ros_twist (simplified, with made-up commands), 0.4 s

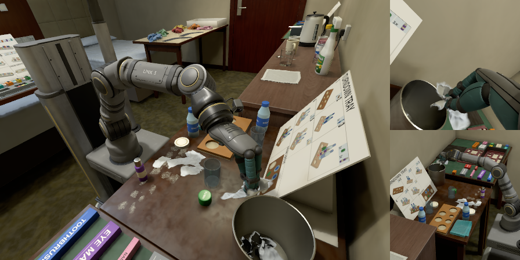R 651 -159 212, 36 -25 -90, 72 -54 44, 0, tips 13 31 106, 19 40 105, 3 38 106. Base. Camera 687 -379 481, -44 69 -58, 86 50 -7

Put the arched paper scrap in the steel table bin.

twist: {linear: {x: 0.079, y: -0.026, z: -0.154}, angular: {x: -0.08, y: -0.05, z: 0.19}}
gripper: {position: 0.000}
thumb: {thumb_x: 0.000, thumb_y: 0.000, thumb_z: 0.000}
index: {index_x: 0.000, index_y: 0.000, index_z: 0.000}
middle: {middle_x: 0.000, middle_y: 0.000, middle_z: 0.000}
cmd_vel: {linear: {x: 0.000, y: 0.000}, angular: {z: 0.000}}
